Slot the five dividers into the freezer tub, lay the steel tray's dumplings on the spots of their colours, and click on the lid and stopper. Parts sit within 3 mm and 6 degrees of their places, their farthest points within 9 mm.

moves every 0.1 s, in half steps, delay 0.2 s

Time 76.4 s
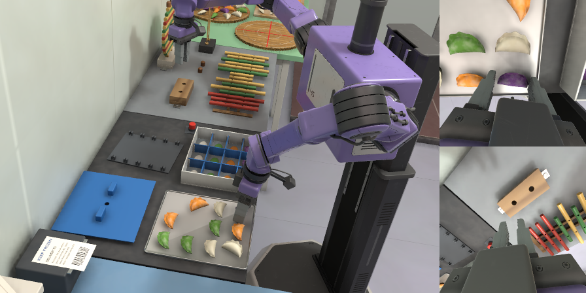C535 R485694648500600500561500579018e559642687 L534728503487599505535500594059e574614450

L500506500
hold
hold
L500500500500500500497
hold
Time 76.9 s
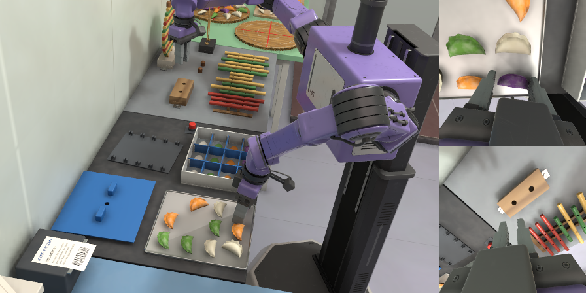C535 R485694648500600500561500579018e559642687 L534729503487599505536500593059e573615451

hold
hold
L500500500500500500497
hold
hold
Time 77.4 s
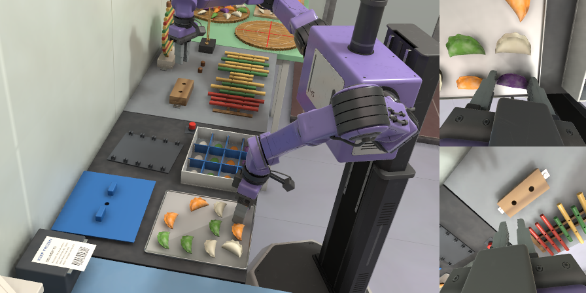C535 R485694648500600500561500579018e559642687 L534729503487599505536500593054e573615451

hold
L500500500500500500497
hold
hold
hold
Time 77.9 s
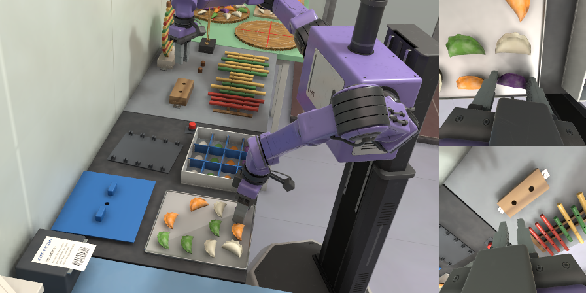C535 R485694648500600500561500579018e559642687 L534729503487599505536500593051e573615451

hold
hold
hold
L500500500500500500497
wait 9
L500500500500500500497
hold
hold
hold
hold
hold
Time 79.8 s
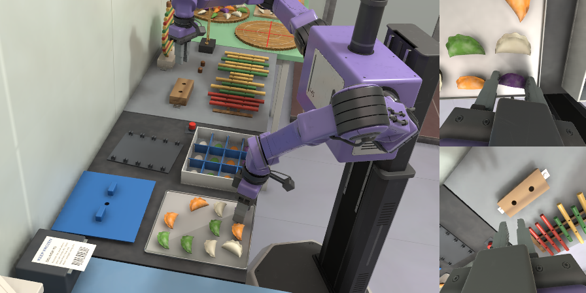C535 R485694648500600500561500579018e559642687 L534729503487599505536500593046e573615451

L500484500
L500468500
L501448509
L502438520
L505444544497496495500e502468526
L507456568496490488500
L510474596492482479500
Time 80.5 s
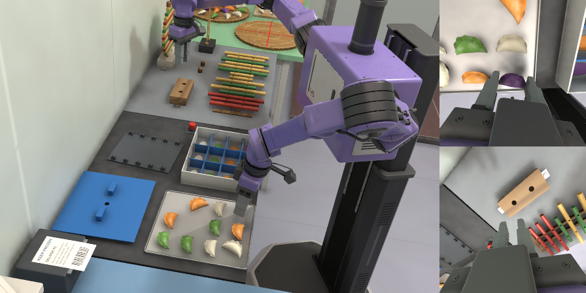C535 R485693648500600500561500579018e559642687 L534721504487599505536500593046e577610452

L512486616492476472500
L517494621493474470500e417496610
L517498615495476471500
L514500591497482478500
L510500564499488483500
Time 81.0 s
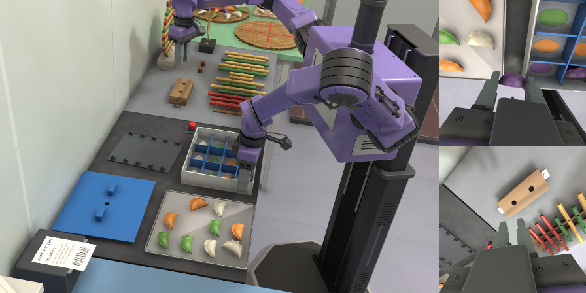C535 R485694648500600500561500579018e559642687 L536716525503600498522501597046e563606472

L505500535501492492500
L503500516501496496500
L501500504
hold
hold
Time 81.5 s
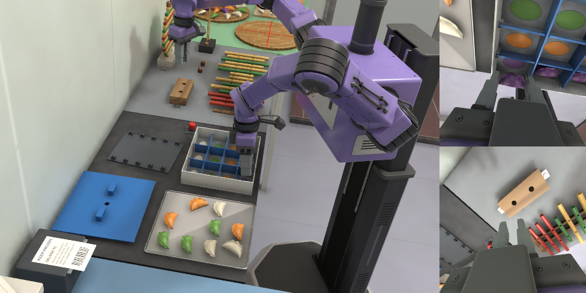C535 R485694648500600500561500579018e559642687 L538716536512599498515500599046e558607479

L498512499
L498524499
L500536500
L500538500e480522508
L500540500
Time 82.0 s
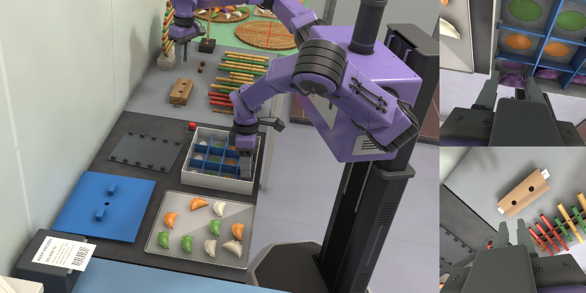C535 R485694648500600500561500579018e559642687 L538719536512599498515500599046e557608480

L500540500
L498538499
L497532501
L497522501
L498510499500500500503
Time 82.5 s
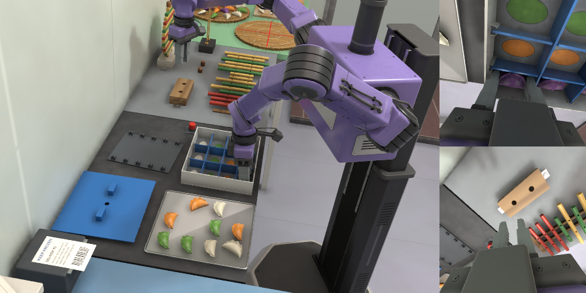C535 R485694648500600500561500579018e559642687 L537727536512599498515500599046e553613482

L501494498
L501482498
L500480500
hold
hold
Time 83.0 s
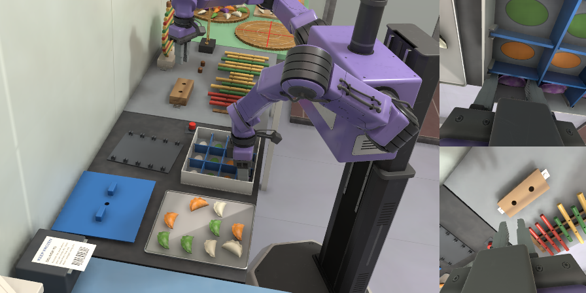C535 R485694648500600500561500579018e559642687 L537727536512599498515500599049e553612482

hold
L500500500
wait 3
L500482500
L500460500e518482485
L497432497e530470472
L491418489501504503500e540468463
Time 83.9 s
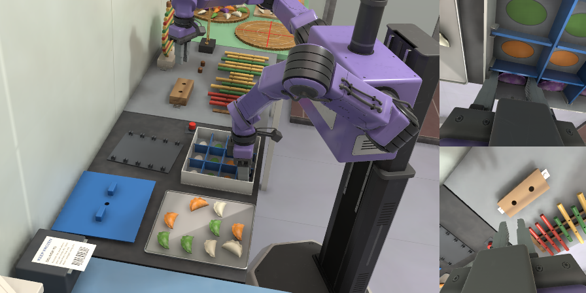C535 R485694648500600500561500579018e559642687 L537725536512599498515500599049e555611481

L469430467502520507500e538482449
L443456443503542511509e530504436
L418488422506568519500e519534416
L405508412511586525500e519556399
L401520410517598527500e522580387
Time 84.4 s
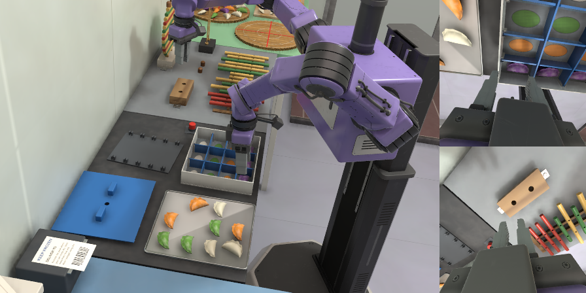C535 R485694648500600500561500579018e559642687 L531712530507600498529500596058e561609470

L403526411519598525500e528592391
L411536418515576520500e521588416
L421546428510550514500
L442552451
L465550474501510503500
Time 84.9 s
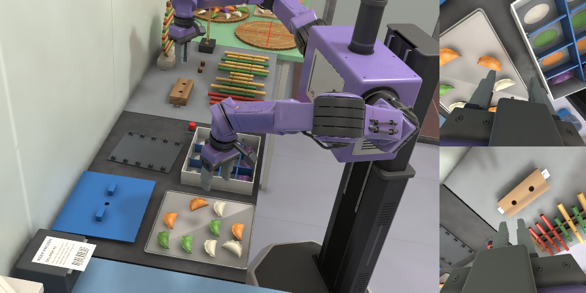C535 R485693648500600500561500579018e559642687 L512716512493599510580499561058e566626450

L484534491
L494518498
hold
hold
hold
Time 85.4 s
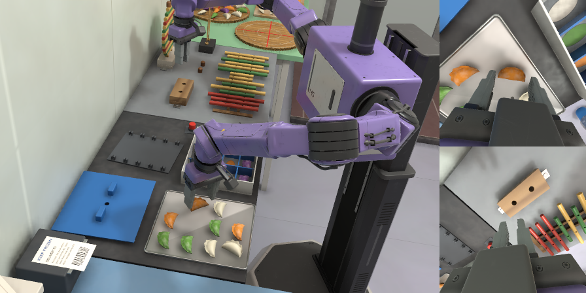C535 R485694648500600500561500579018e559642687 L506724507493599512584500555058e563630450

hold
L499508502
L497518503
L497528503
L497528503
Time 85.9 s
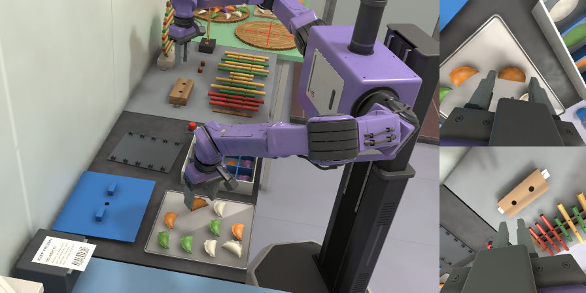C535 R485694648500600500561500579018e559642687 L505725508492599512584500555058e563631450

L499520502
L500510500
hold
L500500500500500500497
hold
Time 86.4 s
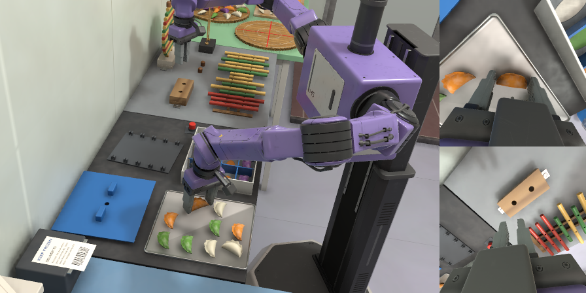C535 R485694648500600500561500579018e559642687 L505729508492599512584500555058e561632451

hold
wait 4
L500500500500500500497
hold
hold
hold
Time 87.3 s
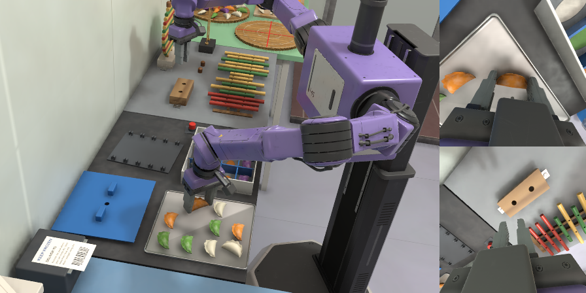C535 R485694648500600500561500579018e559642687 L505729508493599512584500555054e561632451

hold
L500500500500500500497
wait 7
L500500500500500500497
hold
hold
hold
hold
hold
hold
L500500500500500500497
hold
hold
hold
hold
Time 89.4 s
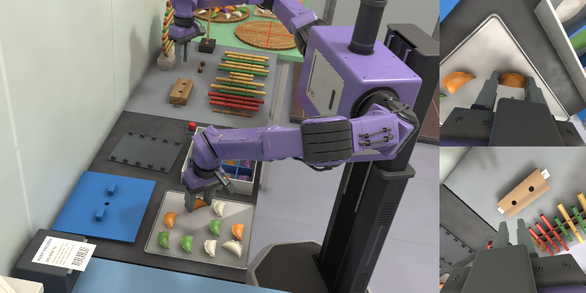C535 R485694648500600500561500579018e559642687 L505729508493599512584500555046e561632452

hold
L500484500
L501466503
L503444509
L510436522
L517444544498496499500
L525460565499492497500e487466532
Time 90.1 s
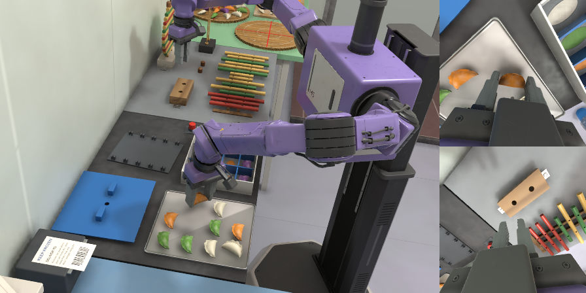C535 R485694648500600500561500579018e559642687 L505722509492599512584500555046e563628452

L534478589495478496500e470462560
L542488609492464493500e456458589
L550496624489452490500e451448617
L554498631487448487500e452454634
L557500635490446486500e458464640
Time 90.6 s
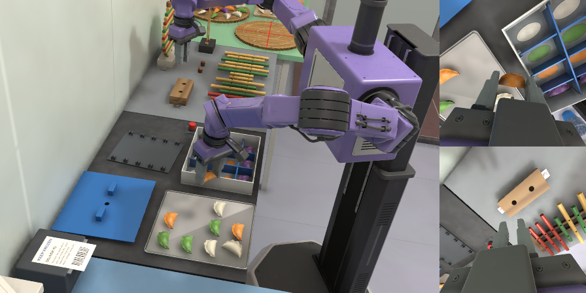C535 R485694648500600500561500579018e559642687 L512716528494600506573500569046e557619465

L556500636490444486500e467474639
L557500635492444485500e476484635
L557500635494444485500e485494630
L553500627496448486500e491504617
L548498617496454486500
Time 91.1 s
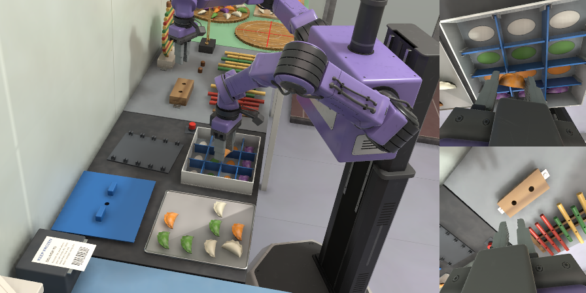C535 R485694648500600500561500579018e559642687 L524716556504600498540500591046e550613494

L538498590497464489500
L527498566501474492500
L513500536
L506500515501494498500
hold
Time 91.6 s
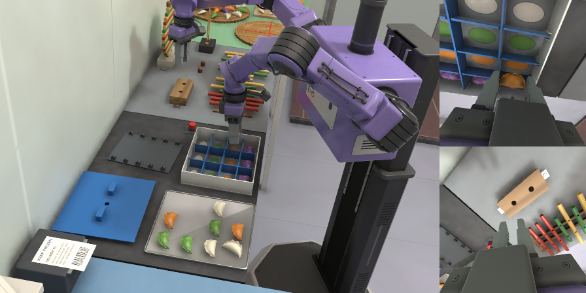C535 R485694648500600500561500579018e559642687 L531716574512599498516500599046e550615510

hold
L500498500
hold
L500506500
L501518498502500501500
L501530498
L501536498
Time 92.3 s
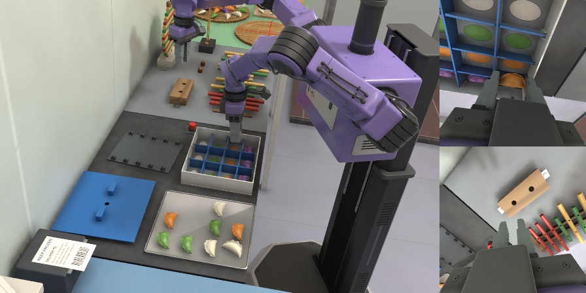C535 R485694648500600500561500579018e559642687 L531717575512599498516500599046e550615511

L501538498
L500538500e489524507
L500538500e488526504
L498536499e485530501
L498528499e487526500
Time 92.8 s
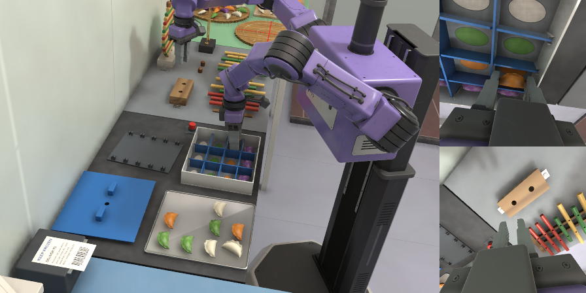C535 R485694648500600500561500579018e559642687 L532725575512599498516500599046e548620513

L497516501
L500502500500500500503
L500486500
L502480501
hold
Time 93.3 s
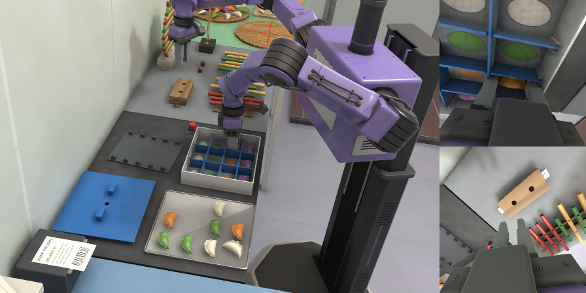C535 R485694648500600500561500579018e559642687 L531728575512599498516500599049e546623512

hold
hold
hold
hold
hold
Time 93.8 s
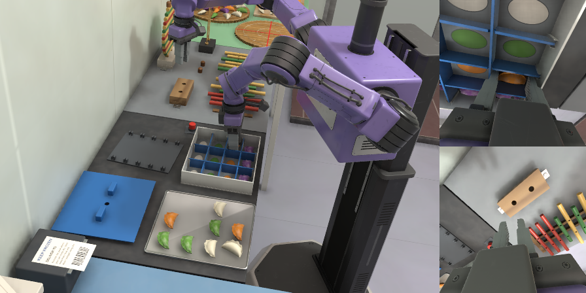C535 R485694648500600500561500579018e559642687 L531726575512599498516500599049e547621512

hold
hold
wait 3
L500480500
L499458497
L500436487
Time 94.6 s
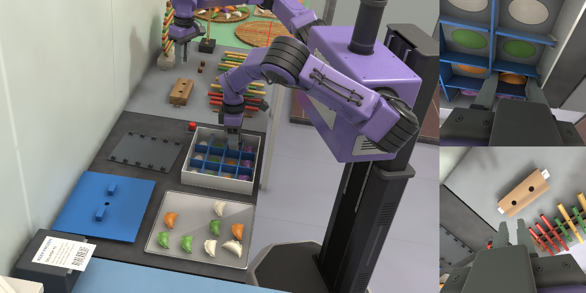C535 R485694648500600500561500579018e559642687 L531726575512599498516500599049e547621512

L502430473
L503442446e518458440
L504462419501500503509e519462424
L503484387500500506500e523464404
L503498364501500511500e534462391
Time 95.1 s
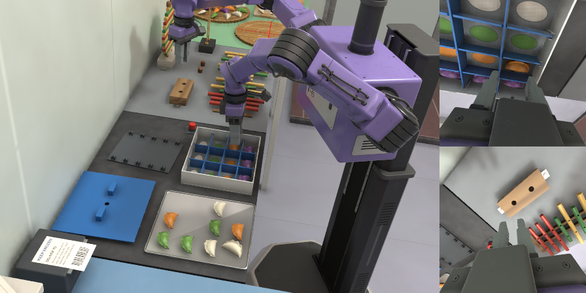C535 R485694648500600500561500579018e559642687 L531714569512599499516500599049e551613503

L502504347501502515500e545464384
L505508339503502516500e555468379
L505510337503502518500e564476378
L506510336501502517500e572484378
L503510337501502517500e582494378
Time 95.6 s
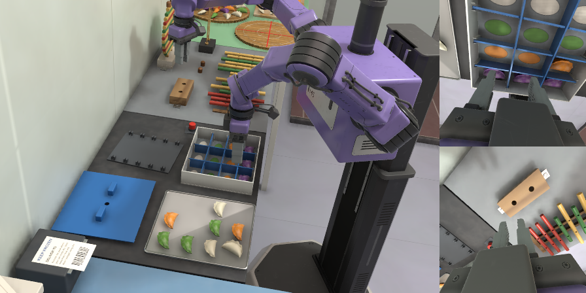C535 R485694648500600500561500579018e559642687 L532714540502600501516499599058e560605478

L503510337501502517500e593504379
L503510337501502515500e603516380
L504512341501502515500e609528386
L503520356e597538404
L503532377500500506500e575542426
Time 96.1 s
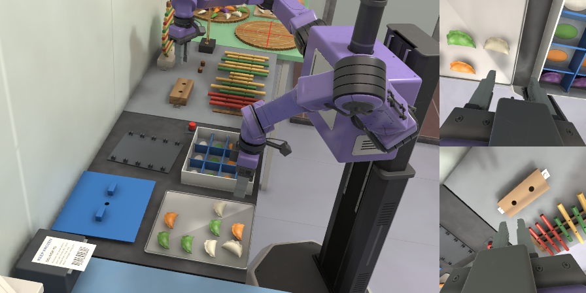C535 R485694648500600500561500579018e559642687 L532716507490599503518499598058e580607453

L499542413e536538455
L497544446e505528478
L496534473e490516492
L497518489e492506499
Le496502501
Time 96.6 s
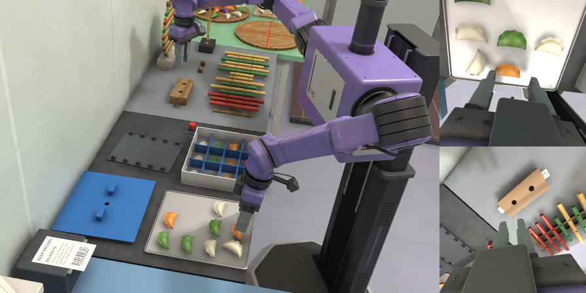C535 R485693648500600500561500579018e559642687 L533723486487599504518499598058e588614442

hold
hold
hold
L497510501
L496520501
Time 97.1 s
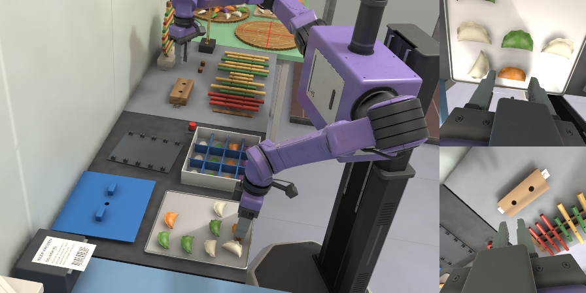C535 R485694648500600500561500579018e559642687 L532724486486599503518499598058e588615442

L496528501
L496528501
hold
L500510500
hold
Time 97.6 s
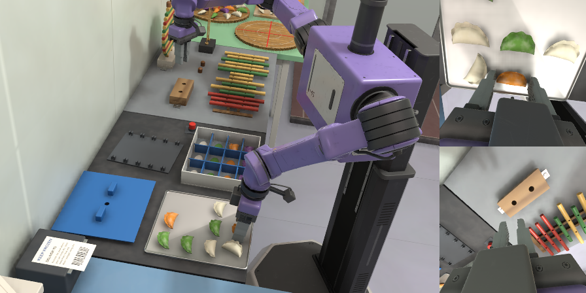C535 R485694648500600500561500579018e559642687 L532729486487599503518499598058e584616443

L500502500497500501497
L500500500500500500497
L500500500500500500500
hold
hold
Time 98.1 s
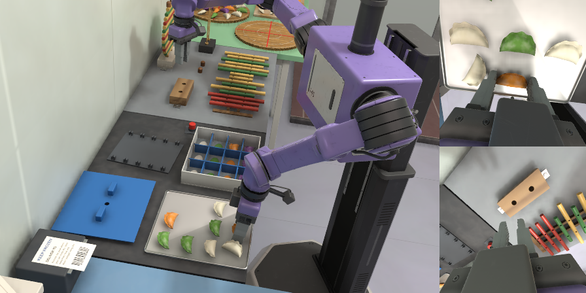C535 R485694648500600500561500579018e559642687 L531729486486599503518500598055e583616443

hold
L500500500500500500497
hold
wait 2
L500500500500500500497
hold
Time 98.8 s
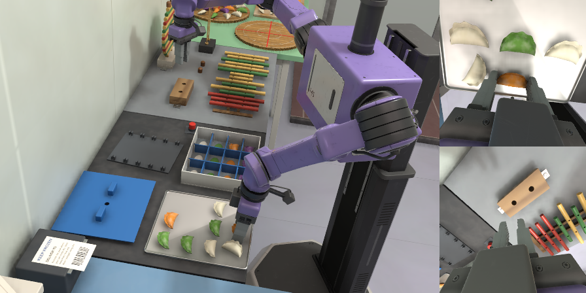C535 R485694648500600500561500579018e559642687 L531729486486599503518500598053e583616443

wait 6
L500500500500500500497
hold
hold
hold
hold
hold
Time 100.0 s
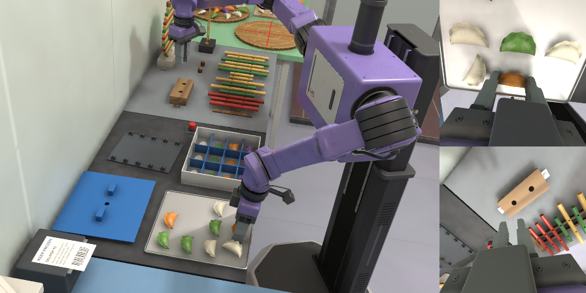C535 R485694648500600500561500579018e559642687 L531729486486599503518500598047e583616443

hold
L500500500500500500497
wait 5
L500480500
L501460503
L499440516
L499434535
L496444564499500497500e485466533
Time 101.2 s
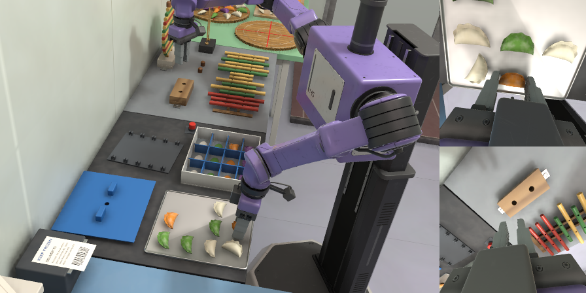C535 R485694648500600500561500579018e559642687 L532724486486599503518500598046e586614444

L496462589498500493500
L493482618497500489500
L493492641499498485500e397474603
L494498658497498482500e390488615
L496500665498498480500e397502622
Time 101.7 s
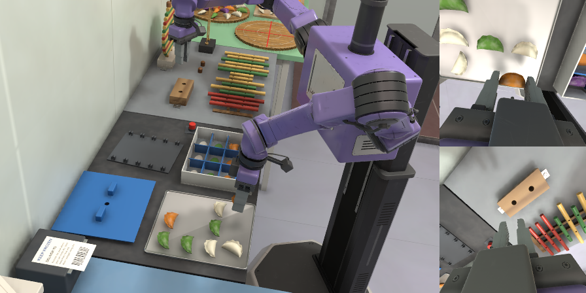C535 R485693648500600500561500579018e559642687 L530716505491600501518501598046e576606456

L495502667498498480500e407514623
L495502667500498481500e418522622
L495500661500498481500e430530618
L497500649499500483500e441534607
L498500620500500487500
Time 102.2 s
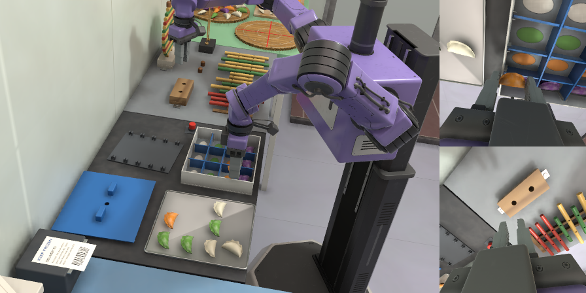C535 R485693648500600500561500579018e559642687 L529716539505600498516501599046e557608482

L499500586501500490500
L499500548
hold
hold
hold
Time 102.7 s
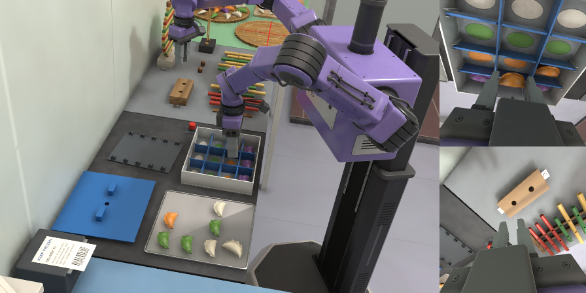C535 R485694648500600500561500579018e559642687 L529716556512599498516500599046e551613495

hold
L500512500
L498524499
L498534499499500502500
L498538499
L500540500
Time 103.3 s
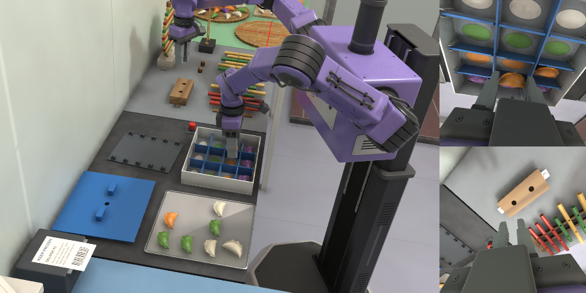C535 R485694648500600500561500579018e559642687 L529719556512599498516500599046e550614496

L500540500
L500536500e487524506
L498532499
L498522499
L498510499500500500503
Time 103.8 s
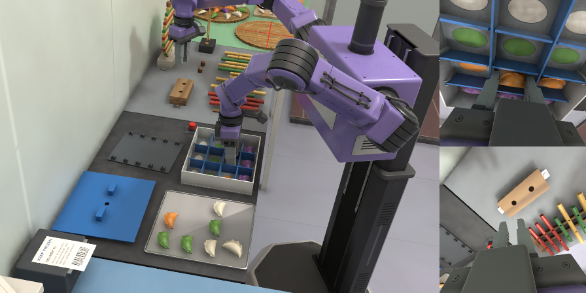C535 R485694648500600500561500579018e559642687 L529727556512599498516500599046e547618498

L500496500
L502486501
L502486501
L500490500
L500496500
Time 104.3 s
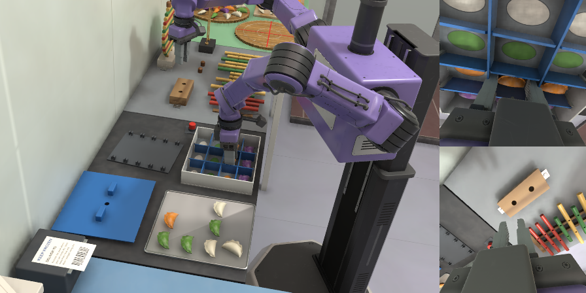C535 R485694648500600500561500579018e559642687 L528727556512599498516500599049e547618498

hold
hold
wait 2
L500480500
L499460497
L494436492
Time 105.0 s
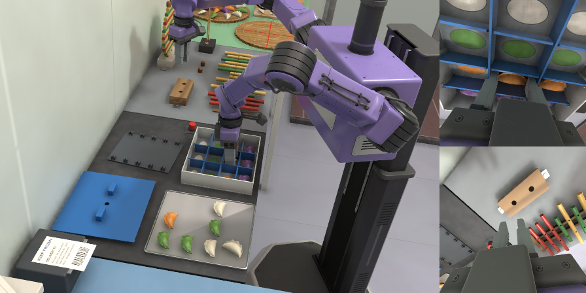C535 R485694648500600500561500579018e559642687 L528726556512599498516500599049e548618498

L490428480
L476440456499500502500e521474450
L461460432501500504509
L443484403501500509500
L429498382502502513500
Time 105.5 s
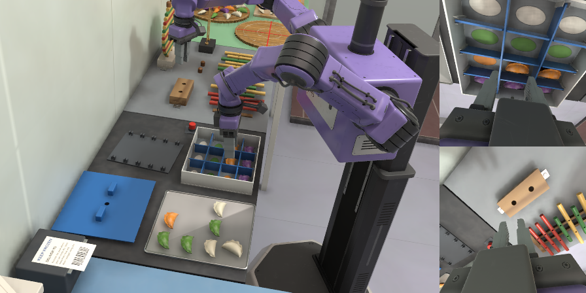C535 R485694648500600500561500579018e559642687 L525714551510599498516500599058e552612490

L422506367503504518500e524508407
L419510362504504520500e528516404
L418510359504504520500e529524406
L416512359504502520500e529528413
L415510360502502520500e529532419
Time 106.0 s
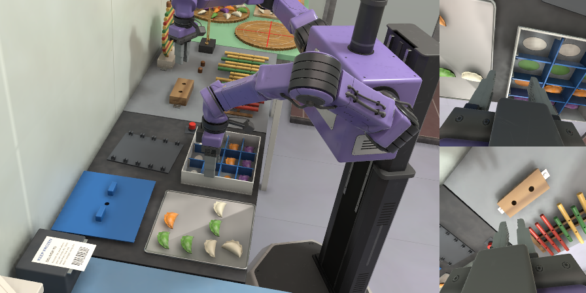C535 R485694648500600500561500579018e559642687 L509715524499600501518499598058e557614471

L418514366502502520500e526536427
L426522379501502515500e517542442
L437532397e507544460
L454542428e494542479
L470544458
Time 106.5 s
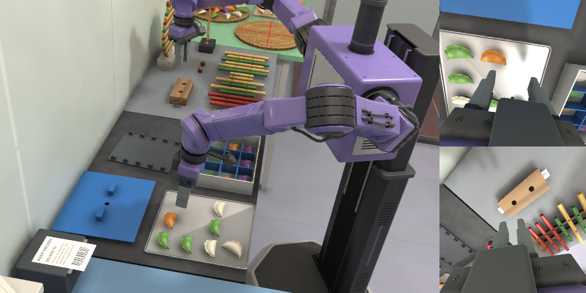C535 R485694648500600500561500579018e559642687 L493718498487599503520499598058e561622457

L485532482
L494516494499500502500
hold
hold
hold
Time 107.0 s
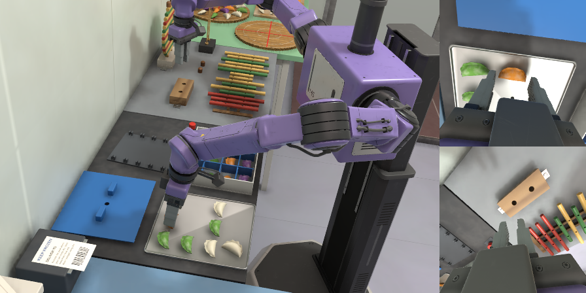C535 R485694648500600500561500579018e559642687 L489724492487599503520500598058e560626456

hold
L499510502
L499520504
L497528503
L497528501
L497520501
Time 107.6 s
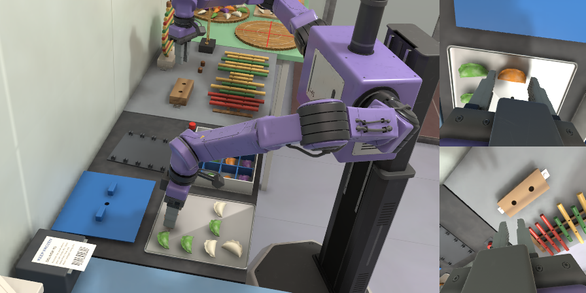C535 R485694648500600500561500579018e559642687 L489727492486599503520500598058e559627457

hold
hold
L500500500500500500497
hold
hold
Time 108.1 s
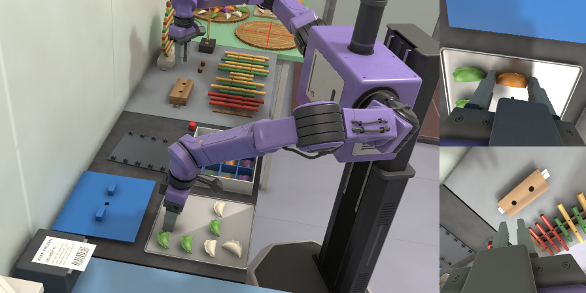C535 R485694648500600500561500579018e559642687 L489729492486599503520500598055e558628457

hold
hold
hold
L501500498500500500497
hold
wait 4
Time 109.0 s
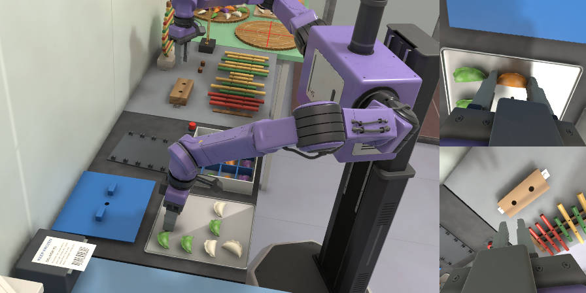C535 R485694648500600500561500579018e559642687 L489729492486599503520500598052e558628457

hold
hold
hold
L500500500500500500497
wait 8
L500500500500500500497
hold
hold
hold
hold
